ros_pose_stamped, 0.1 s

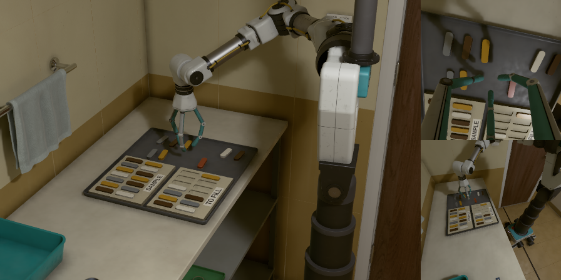R 549 -376 53, 0 0 -100, -89 45 1, 39, tips 0 -26 199, 22 13 199, -22 13 199. Base. Camera -88 1541 1188, 24 -84 -48, -96 -27 -1
pose: {position: {x: 0.5489, y: -0.3758, z: 0.0529}, orientation: {x: 0.526, y: -0.850, z: -0.003, w: 0.001}}
gripper: {position: 0.0388}
thumb: {thumb_x: 0.0000, thumb_y: -0.0260, thumb_z: 0.1993}
index: {index_x: 0.0225, index_y: 0.0125, index_z: 0.1992}
middle: {middle_x: -0.0224, middle_y: 0.0126, middle_z: 0.1992}
base: {forward: 0.0000, left: 0.0000, turn_left: 0.000}

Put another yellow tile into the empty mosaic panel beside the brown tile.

pose: {position: {x: 0.5572, y: -0.4251, z: 0.0532}, orientation: {x: 0.643, y: -0.766, z: 0.001, w: 0.003}}
index: {index_x: 0.0226, index_y: 0.0125, index_z: 0.1991}
middle: {middle_x: -0.0225, middle_y: 0.0126, middle_z: 0.1992}
base: {forward: 0.0000, left: 0.0001, turn_left: 0.000}
